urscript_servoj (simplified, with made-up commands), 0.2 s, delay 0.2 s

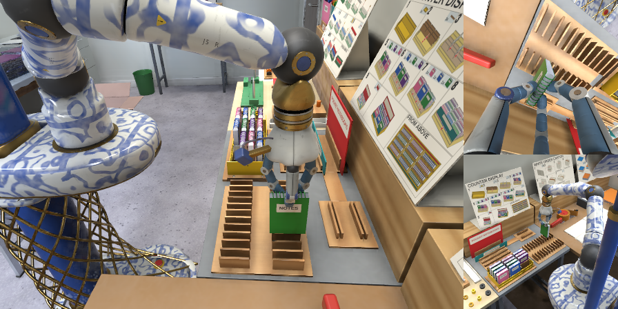R joints 58 59 61 83 -52 69 -79, 556 -212 145, 1 1 -100, 3 100 1, 17, tips 0 -15 148, 14 10 147, -14 11 147. Torso joints 575. Base. Camera 498 -624 507, -9 83 -55, 100 6 -6
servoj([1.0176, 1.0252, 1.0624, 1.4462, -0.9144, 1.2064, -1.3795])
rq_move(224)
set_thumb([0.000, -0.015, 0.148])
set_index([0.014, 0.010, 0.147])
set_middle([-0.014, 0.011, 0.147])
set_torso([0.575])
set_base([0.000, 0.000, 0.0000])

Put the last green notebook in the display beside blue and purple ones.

servoj([1.0428, 0.9036, 1.1543, 1.4297, -0.8209, 1.3381, -1.2951])
rq_move(252)
set_thumb([0.000, 0.002, 0.140])
set_index([0.011, 0.000, 0.144])
set_middle([-0.011, 0.000, 0.144])
